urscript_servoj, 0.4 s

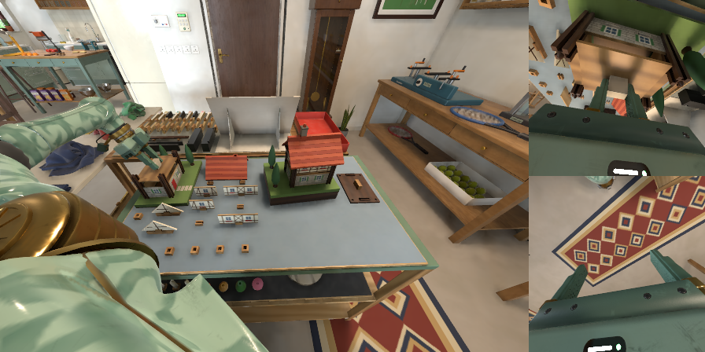R joints 50 133 -50 131 -90 84 -128, 230 -489 244, 1 -1 -100, 95 33 0, 110. L joints 108 104 -106 64 147 -100 -59, 285 689 139, 28 -32 -90, 74 68 -1, 29. Torso joints 316. Base. Head 39 42. Camera 139 53 539, 58 47 -67, 63 -77 0
servoj([0.8778, 2.3255, -0.8812, 2.2867, -1.5770, 1.4673, -2.2395]) # right
rq_move(0) # right
servoj([1.8806, 1.8161, -1.8421, 1.1248, 2.5619, -1.7462, -1.0274]) # left
rq_move(187) # left
set_torso([0.316])
set_base([0.000, 0.000, 0.0000])
set_head([0.6862, 0.7321])

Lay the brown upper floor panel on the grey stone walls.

servoj([1.8769, 1.8055, -1.9387, 1.1101, 2.5690, -1.6346, -1.1251]) # left
rq_move(210) # left
set_base([0.000, 0.000, -0.0002])
